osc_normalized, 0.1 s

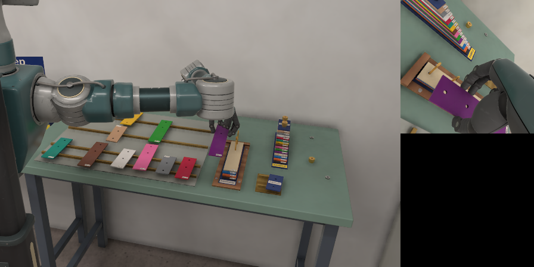R 401 -550 95, -5 1 -100, -18 -98 0, 42, tips 15 17 125, 24 74 125, 6 74 126, -10 40 62, -21 39 56. Base. Camera -862 -474 768, 88 0 -48, 2 -100 4

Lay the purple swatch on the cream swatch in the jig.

[0.011, -0.042, 0.001, 0.013, 0.008, 0.001, 0.43, 0.000, 0.000, 0.000, 0.000, 0.000, 0.000, 0.000, 0.000, 0.000, 0.000, 0.000, 0.000, 0.000, 0.000, 0.000, 0.000, 0.000, 0.000]
